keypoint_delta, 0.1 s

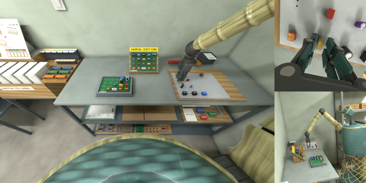R 339 501 573, 1 100 -1, 0 -1 -100, 22. Base. Camera 554, 0 76 65, 100 0 0

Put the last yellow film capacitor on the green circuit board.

R500508499501499501501499501 B500500500
